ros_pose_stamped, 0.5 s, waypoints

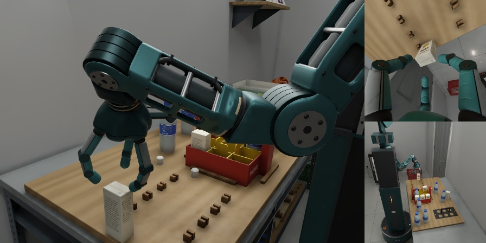R 291 -382 166, 0 -17 -98, 85 52 -9, 63, tips 0 -40 152, 35 20 152, -35 20 152. Base. Camera 595 -10 434, -76 -57 -32, -61 79 3
pose: {position: {x: 0.2908, y: -0.3824, z: 0.1663}, orientation: {x: 0.487, y: 0.869, z: -0.076, w: 0.043}}
gripper: {position: 0.0630}
thumb: {thumb_x: 0.0000, thumb_y: -0.0396, thumb_z: 0.1520}
index: {index_x: 0.0345, index_y: 0.0199, index_z: 0.1522}
middle: {middle_x: -0.0346, middle_y: 0.0200, middle_z: 0.1521}
base: {forward: 0.0000, left: 0.0000, turn_left: 0.000}

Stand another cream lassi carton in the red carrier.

pose: {position: {x: 0.2892, y: -0.3837, z: 0.1283}, orientation: {x: 0.485, y: 0.870, z: -0.074, w: 0.043}}
gripper: {position: 0.0372}
thumb: {thumb_x: 0.0000, thumb_y: -0.0252, thumb_z: 0.1490}
index: {index_x: 0.0163, index_y: 0.0098, index_z: 0.1472}
middle: {middle_x: -0.0165, middle_y: 0.0099, middle_z: 0.1471}
base: {forward: -0.0001, left: 0.0000, turn_left: 0.000}
